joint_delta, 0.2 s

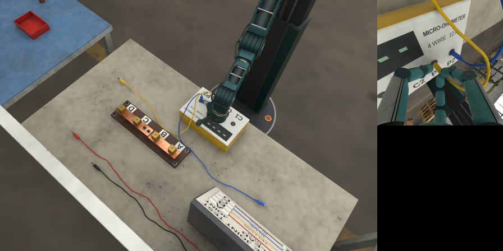R joints -15 40 56 -1 -96 149, 504 58 125, -44 -49 -75, -53 -54 66, 13, tips 0 -25 152, 9 5 149, -8 5 149. Torso joints 811. Base. Camera 1105 394 1228, -37 -28 -89, -66 75 4

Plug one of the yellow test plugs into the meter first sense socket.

R502501466502533499487t500500500i491496495m510496494 B500500500
